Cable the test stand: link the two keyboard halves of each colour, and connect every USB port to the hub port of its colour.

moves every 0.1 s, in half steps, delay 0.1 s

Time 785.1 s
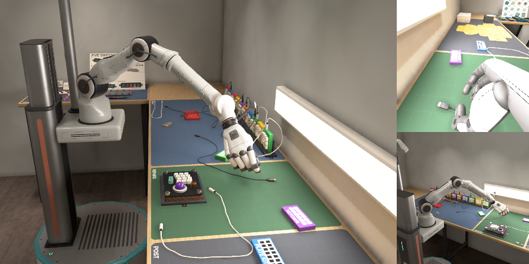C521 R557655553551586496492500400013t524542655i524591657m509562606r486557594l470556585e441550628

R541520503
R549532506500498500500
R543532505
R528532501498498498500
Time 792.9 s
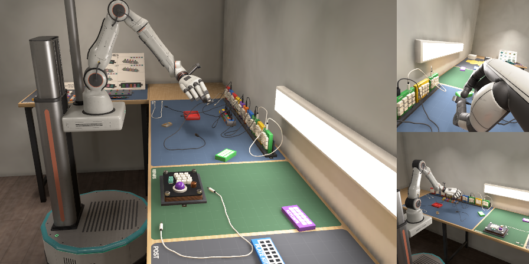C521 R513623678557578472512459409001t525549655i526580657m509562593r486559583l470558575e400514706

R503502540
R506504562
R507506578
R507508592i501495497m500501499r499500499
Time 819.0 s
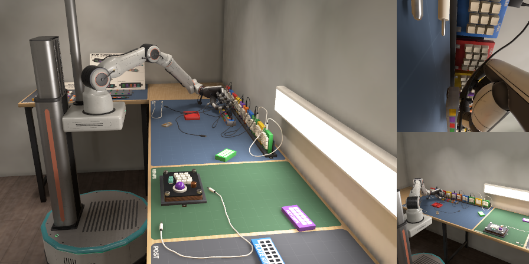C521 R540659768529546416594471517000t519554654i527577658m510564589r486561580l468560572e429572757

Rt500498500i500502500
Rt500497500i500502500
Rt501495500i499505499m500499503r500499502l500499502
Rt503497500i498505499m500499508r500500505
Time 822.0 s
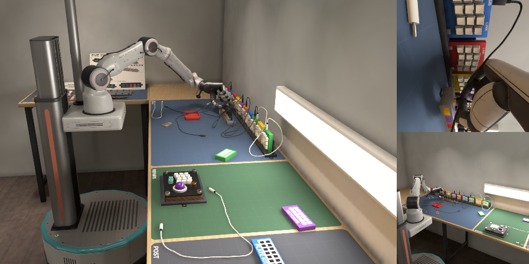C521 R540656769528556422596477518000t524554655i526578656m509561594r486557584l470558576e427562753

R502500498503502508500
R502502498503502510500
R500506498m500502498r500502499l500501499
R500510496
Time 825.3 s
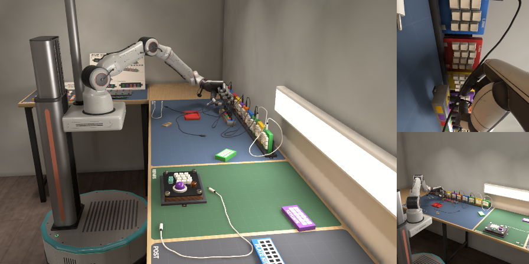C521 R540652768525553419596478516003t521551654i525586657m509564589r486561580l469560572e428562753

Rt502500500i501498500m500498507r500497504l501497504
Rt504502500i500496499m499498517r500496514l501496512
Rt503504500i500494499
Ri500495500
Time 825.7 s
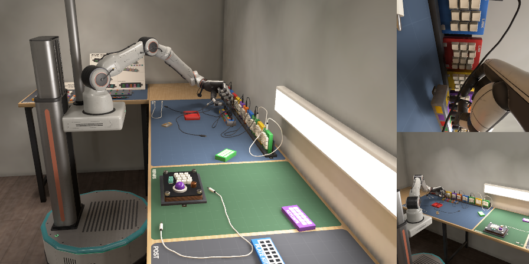C521 R541652768525553419596478516000t524552654i526583657m509562601r486557589l469556581e428562753

Rt500503500i500495500m500500502
Rt500498500i500495500
Ri500495500
Rt501504498i501495497
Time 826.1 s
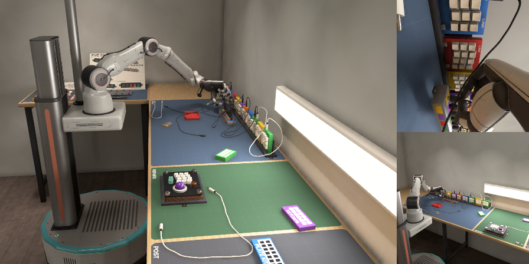C521 R540652768525553419596478516000t524553654i526577657m509561605r486557593l469556584e428562753

Rt502518491i503485490m500500496r500501497l501501497
Rt504529484i505476482r500500496l501501496
Rt505531482i504474481m500500495r500500496
Rt506531481m500500495r500500496l501501496
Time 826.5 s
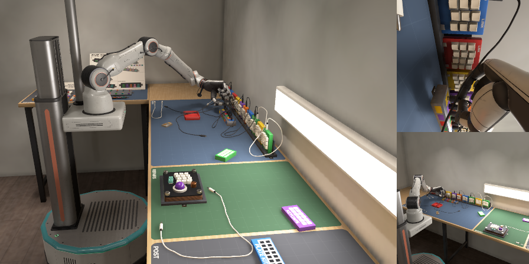C521 R540652768525553419596478516000t523554654i529576656m509561601r486557590l470556581e428562753

Rt507531481i505472480r500500496
Rm500500496r500501496l500501497
Rt507531480m500500496r500501496l500501497
hold
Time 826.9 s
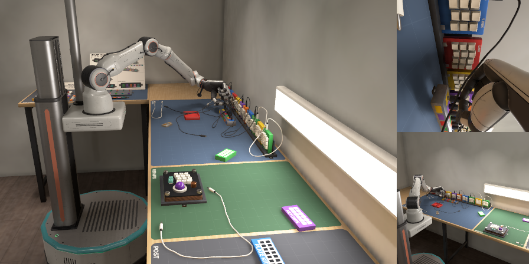C521 R540651768525553419596479516000t522555655i526576657m509562596r486558585l470558577e428562753

R500500498m500500496r499501496l500501497
R502502498
R504504498i507471479m500501497r499501497l500501497
R502508498
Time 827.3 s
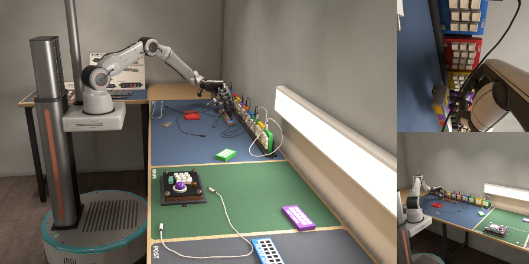C521 R541652768525553419596479516000t522555655i526576657m509562591r486559581l469559574e428563753

R501512496m500502498r500502499
R500516496
R500520496
R500522496
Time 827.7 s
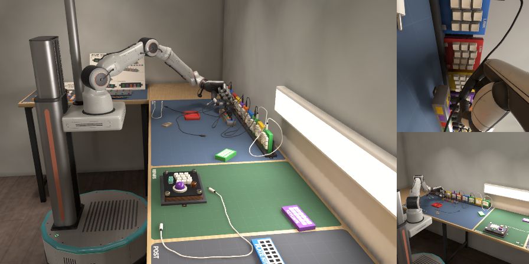C521 R541652768525553419596478516000t520556655i526576658m509564589r486560580l469559572e428563753

R498522496
hold
R498520496
hold
hold
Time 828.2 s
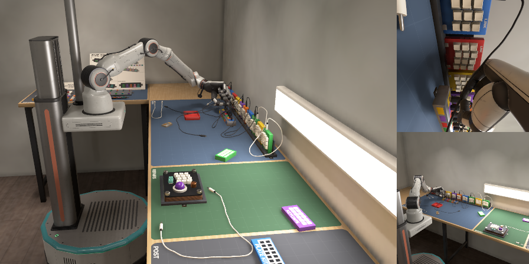C521 R541653768526553419596478516000t519556654i526576658m509564589r486561580l469559572e428564753

hold
hold
hold
hold
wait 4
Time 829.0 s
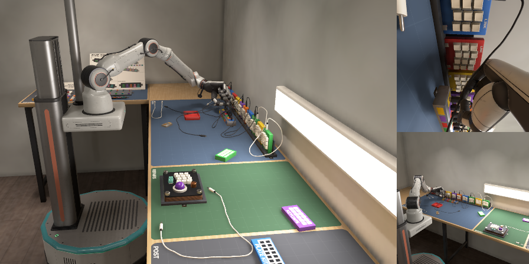C521 R541653768526553419596478516000t519556654i526576658m509564589r486561580l469559572e428564753

hold
hold
hold
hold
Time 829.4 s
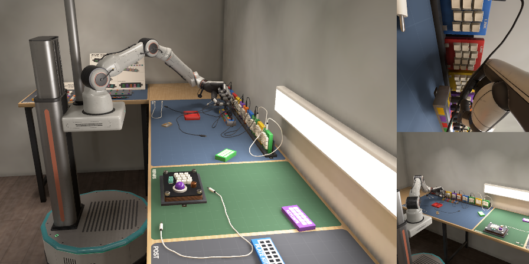C521 R541653768526553419596478516000t519556654i526576658m509564589r486561580l469559572e428564753

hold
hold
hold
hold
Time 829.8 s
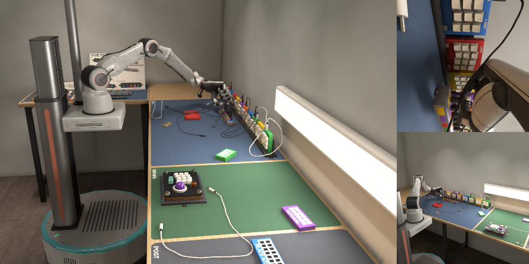C521 R541653768526553419596478516000t519556654i526576658m509564589r486561580l469559572e428564753

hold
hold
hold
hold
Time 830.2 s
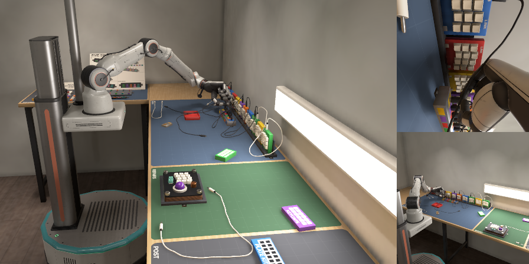C521 R541653768526553419596478516000t519556654i526576658m509564589r486561580l469559572e428564754

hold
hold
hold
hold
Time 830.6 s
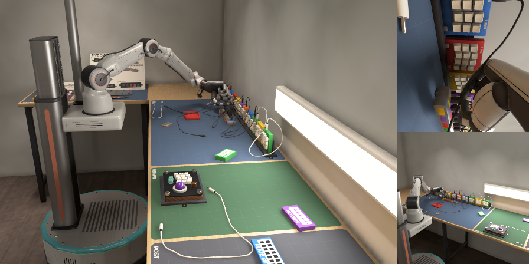C521 R541653768526553419596478516000t519556654i526576658m509564589r486561580l469559572e428564754

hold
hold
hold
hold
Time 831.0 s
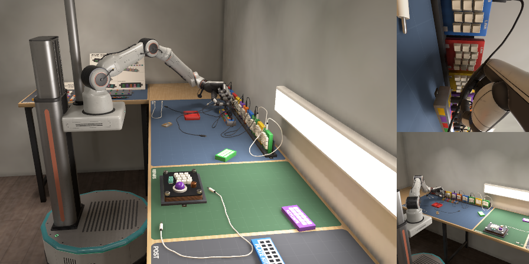C521 R541653768526553419596478516000t519556654i526576658m509564589r486561580l469559572e428564754

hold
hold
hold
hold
R499518490
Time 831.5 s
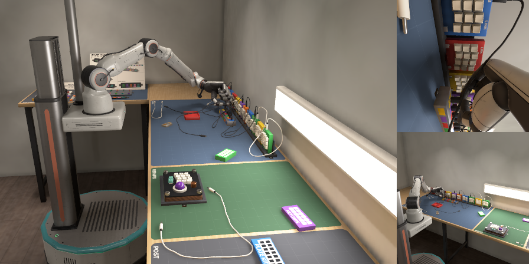C521 R541653768526553419596478516000t519556654i526576658m509564589r486561580l469559572e428564754

R499522490
R499524488
hold
R499526488
hold
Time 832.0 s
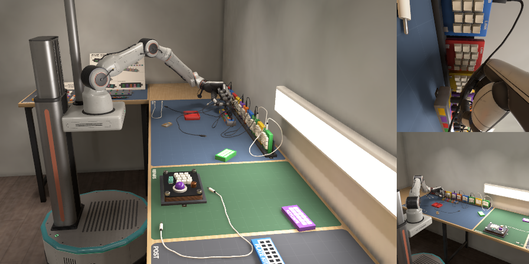C521 R541653768526553419596477516000t519556654i526576658m509564589r486561580l469559572e428564754

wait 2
R497526490
hold
R495526493
R495526495
R495526495
hold
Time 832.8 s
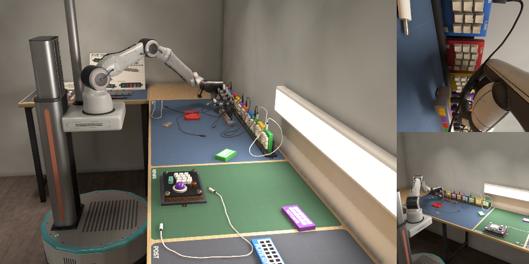C521 R541653769526553419596477516000t519556654i526576658m509564589r486561580l469559572e428565754

hold
R495520495
R498512496
R498508496
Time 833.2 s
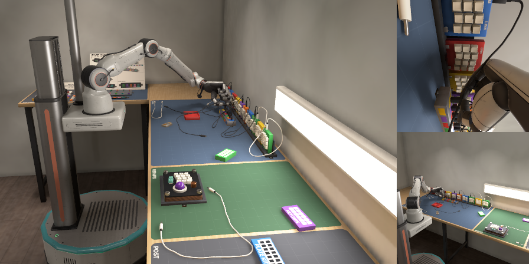C521 R541653769526553419596478516000t519556654i526576658m509564589r486561580l469559572e428565754

R498502496
hold
hold
R498500498
R498498498
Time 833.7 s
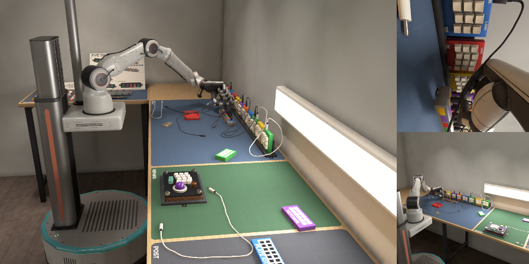C521 R541653769525553419596478516000t519556655i526576658m509564589r486561580l469559572e428564754

Rt508523486i505478483m500500503r500499502l501499502
Rt506507495i502494493m500499506r500497509l501497507
Rt505495500i500506498m500496511r500498507l501498508
Rt505493500i499508499m500498512l501498509
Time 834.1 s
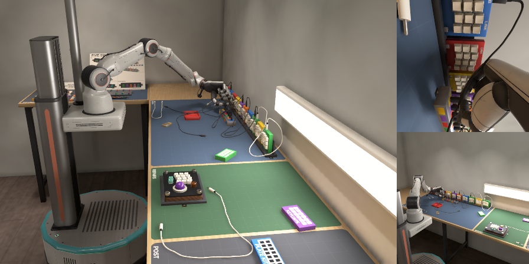C521 R541653769525553419596479516000t521556654i527577657m509563594r486558586l470557577e428564754

Rt503493501i498508501r500498505
Rt500497500i498507501m499502505
Ri499506501r500499504l500500502
Rr500501502
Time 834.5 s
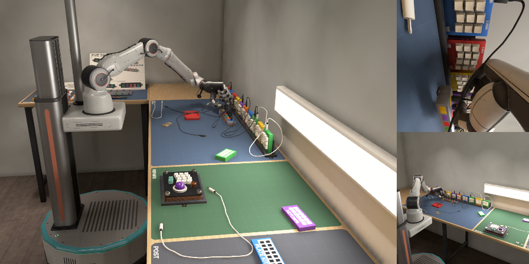C521 R540654768525553419596479516001t525549654i526582656m509562604r486556592l470556584e428564754

Ri499505501m500500501r500501502
hold
hold
R500498500500494498500
R498504498501486496500
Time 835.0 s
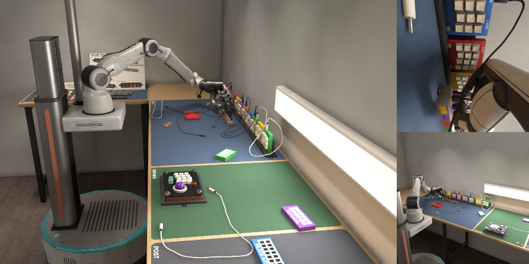C521 R540654768526553419596478517002t524549654i525584656m509562605r486557594l470556585e428564754

R498510502
R498512502500498498500i500502501m499500500
hold
R500500500500504500500t500503500i501498500
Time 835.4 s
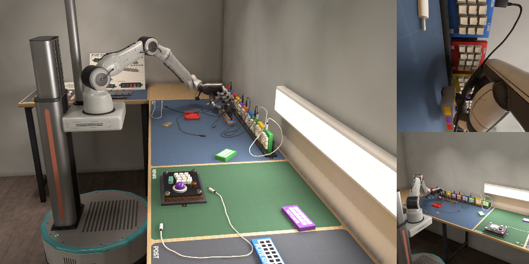C521 R540657769532553421594475522003t524549654i525587657m508562606r486557594l470556585e427562753

R500498498500506500500t500504500i501495499
R500498498498506502500i501494499
R500500496498508502500t500503501i501495500
R498498498500508500500i500501500
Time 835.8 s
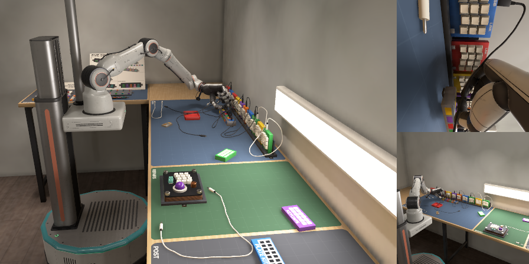C521 R540657769529552420595476519000t525553654i526582657m508562605r486557594l470556585e428564754

Rt500498500i500502500
Rt501508495i502489494m500500498r500500498l500500498
Rt503518489i504479488m501500495r500500496l501500496
Rt503522487i503477486r500500496
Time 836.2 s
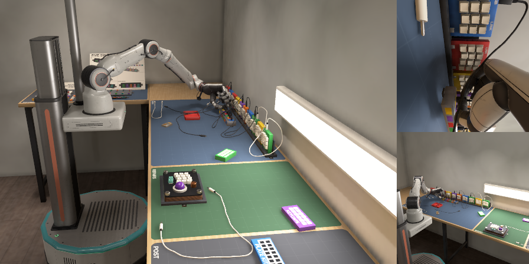C521 R540657769527552419596476516000t525555654i527579656m508562604r486557593l470556584e428566755

Rm501500495r500500496l501501496
Rt503519490i504482490m500500496r500500496l501501496
R500500498500500502500t502514493i502486493m500500496r500500496
R502502498500500504500t502512494i502487494m500500496r500501496l500501497
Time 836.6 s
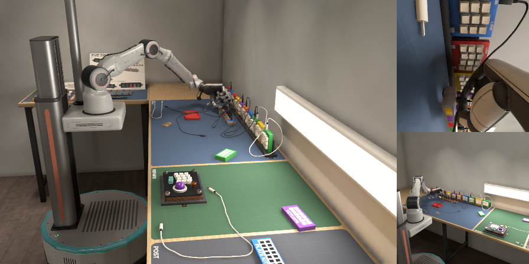C521 R540657769527552419596476516000t524555654i526579656m509562598r486557587l470557578e428566755

R500504496502500504500m500500496r500501496l500501497
R500506496t503516491i503485491m500500496r499501496l500501497
R500508496t504519490i504482489m500500496r499501497l500501497
R500512496t504522488i504479487m500501496r499502498l500501497
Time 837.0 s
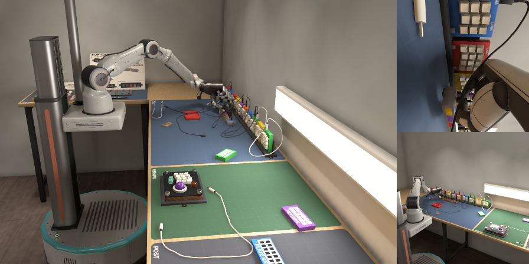C521 R540657769526554420596478516000t523555654i526579656m509562593r486558582l470558575e428566754

R500512496t505524486i505477485r500502498l500501498
R500512496t507527484i506474483m500502498
Rt508528483i505473481r500502499
hold
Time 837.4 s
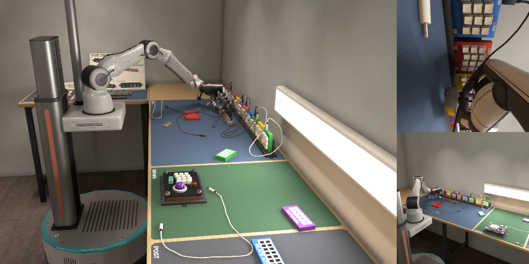C521 R540658769526554420596478516000t521555653i526579656m509564589r486560580l469559572e428567755

hold
R498500496
R498496498
R498494498
hold
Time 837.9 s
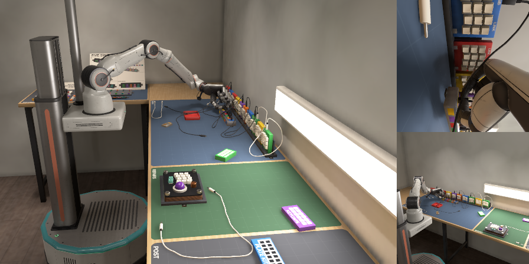C521 R540658769525554420596478516000t521555654i527579657m509564589r486561580l469559572e428567755

Rt508524486i504476484r499501499l500500499
Rt508520489i504480487m500501497r499501497l500501498
Rt507516491i503484490l500501498
Rt506512494i502488493r500502498
Rm500500501r500501500l501500500
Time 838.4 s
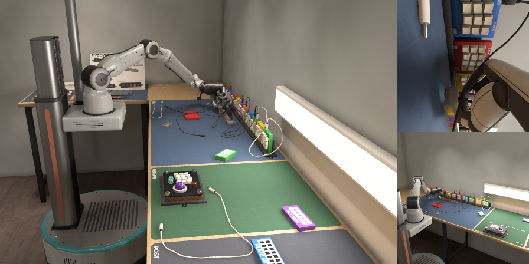C521 R540658769526553419596478516000t523555654i529578656m509565586r485561577l468560570e428566755

Rt504516492i496486491m500499502r500500501l501499501
Rt506517491i501484490m500499502
Rl501499501
Rt505514492i503487492m500500501l500500501
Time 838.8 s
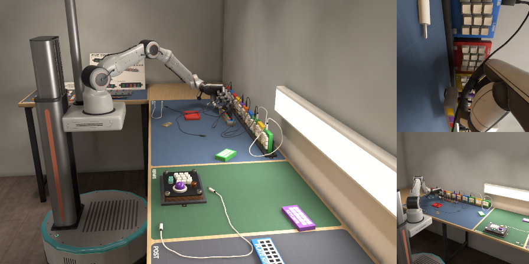C521 R540658769526554420596478516000t523555654i526579657m509564588r486562578l468560571e428566755

R498498496500494500500t502506497i501495497m500501500
R496498497500486500500t500499500i500501500m500500499l500500499
R496500497500482498500m500500499l500500499
R495498495500482498500t500497500i500502500
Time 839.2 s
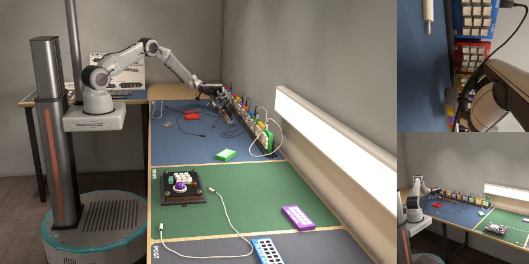C521 R540658769531553421595478523000t523554654i526580657m509565587r486562578l468560571e428564754

R493500495502484500500t500497500i499502500
R494500497502488502500t500496500i499503500
R494498503t500498500i499503499
R491494509
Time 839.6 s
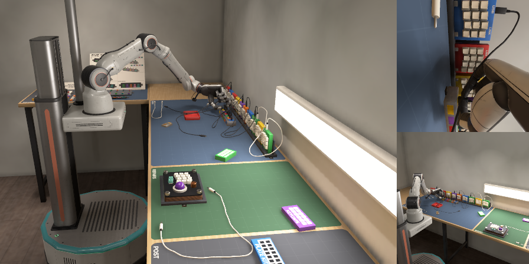C521 R540658770539554425592478532002t523550654i525583657m509565587r486562578l468560571e426558752

R484488520i500501500m500500501l501500501
R475482527t501499500m500499508r500499502l502498505
R464470539i500499500m500500510r500498507l502497509
R459462541i500499500m500498512r500497511l501498506
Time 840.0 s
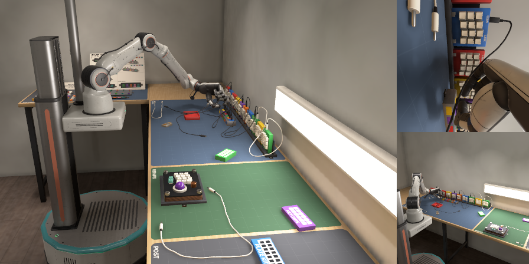C521 R536656775539554425592478532003t523550654i525585657m509564592r486561580l469558574e424556753

R471472530t501500501m500498509r500499507l502497505
R489488509l501498504
Rm499500503r500500503
R500498496m499500503l500500503
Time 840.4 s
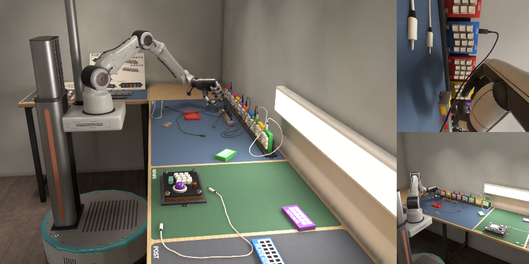C521 R531651780539554425592478532002t524549655i525584657m509561603r486559589l470555581e420554755

Rr500500503
Rr500499502l501501502
R498488500t500496500i499503500
R497468504r500499501
R491446509r500499501
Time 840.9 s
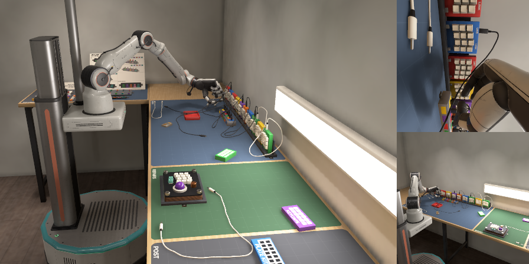C521 R531651780539554425592478532003t524549655i525585657m509561605r486558593l470555584e420553755

R481432512i500501500
R477432511
R474444503
R465454494504502501500
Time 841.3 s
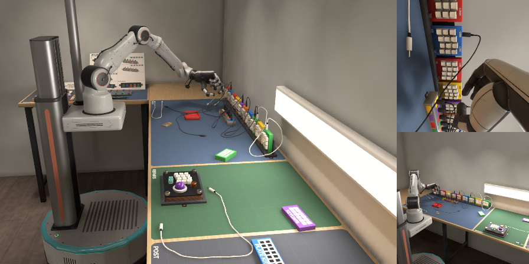C521 R528638783539554425592478532008t524545655i525587657m509561606r486557594l470556584e416546753

R452452488515502506500
R442450485525504509500
R442460485532506512500
R444472485534506514500
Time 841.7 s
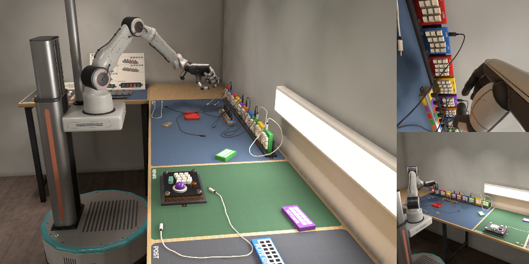C521 R519628782537563431593477529008t524545655i525587657m509561606r486557594l470556584e408533746

R446478484536506514500
R448482486536506514500
R450486486536504516500
R452490486536504516500
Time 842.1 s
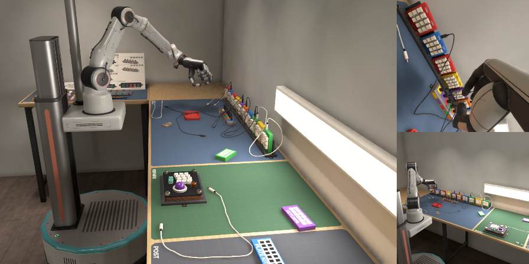C521 R506624780528581449596480521008t524545655i525587657m509561606r486557594l470556584e398521734

R454492484536506514500
R454494485534506514500
R454496485534504516500
R454496485536504516500
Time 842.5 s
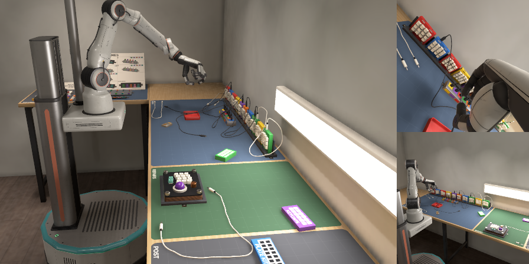C521 R496623779518594472598485513008t524545655i525587657m509561606r486557594l470556584e390513722

R456496485536504514500
R456498485536504514500
R456500485534506514500
R456500487532504514500
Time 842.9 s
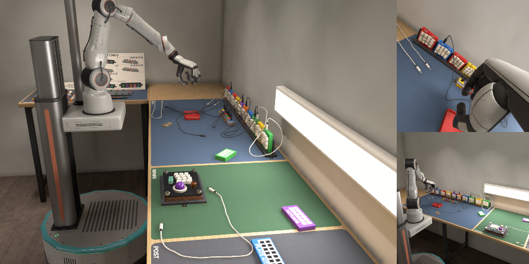C521 R485623777508600498599492508008t524545655i525587657m509561606r486557594l470556584e381509710

R458502487530504512500
R466500488523502509500
hold
R496500499502500502500
